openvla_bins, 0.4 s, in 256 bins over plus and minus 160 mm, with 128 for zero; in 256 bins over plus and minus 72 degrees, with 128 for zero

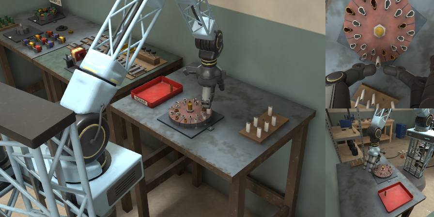R 188 -22 1678, 7 83 55, 30 -54 79, 14, tips 0 -20 158, 30 118 162, 0 17 160, -30 116 164. Camera 1814, -7 -84 -54

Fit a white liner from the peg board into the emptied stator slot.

128 128 128 128 128 128 13 128 132 128 128 130 126 128 126 128 128 130 126
